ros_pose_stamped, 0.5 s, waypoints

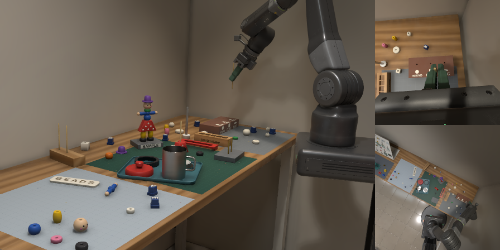R 445 -400 222, 52 -16 -84, -30 -96 0, 3. Base. Camera 238 1518 458, 20 -95 -23, -98 -21 4
pose: {position: {x: 0.4446, y: -0.4000, z: 0.2221}, orientation: {x: 0.948, y: -0.144, z: 0.281, w: 0.041}}
gripper: {position: 0.0027}
base: {forward: 0.0000, left: 0.0000, turn_left: 0.000}

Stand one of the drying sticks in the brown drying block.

pose: {position: {x: 0.4428, y: -0.4278, z: 0.1168}, orientation: {x: 0.946, y: -0.157, z: 0.280, w: 0.048}}
gripper: {position: 0.0000}
